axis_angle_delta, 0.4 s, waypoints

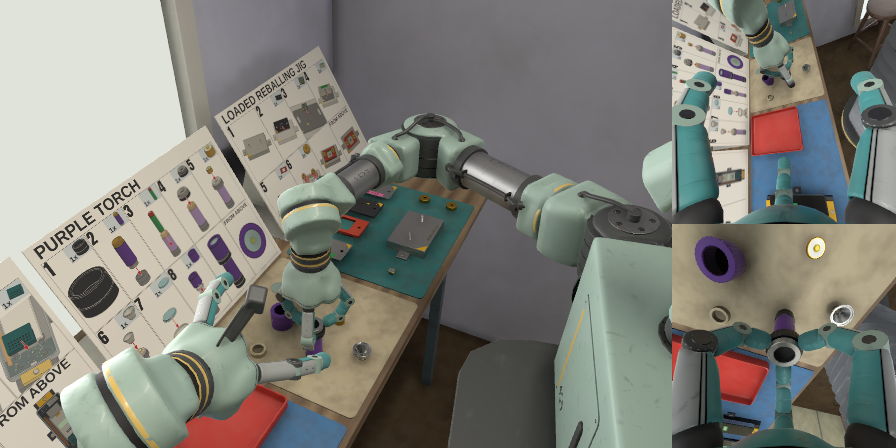R 454 -205 71, 1 1 -100, -94 34 -1, 32, tips 0 -23 131, 20 13 130, -22 12 131. L 449 23 282, -3 -80 -60, -100 0 5, 142, tips 0 82 147, 71 -41 147, -71 -41 147. Camera 233 420 794, 22 -76 -61, -96 -27 -1

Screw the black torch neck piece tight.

right position: -0.3 -0.1 -1.4; rotation: 0.00 0.02 -1.00 62.6; gripper: 1.7; thumb: 0.0 1.9 -1.1; index: -2.3 -1.5 -1.6; middle: 2.5 -1.3 -1.8
left position: 0.1 0.0 0.0; rotation: 0.74 0.66 0.09 0.1
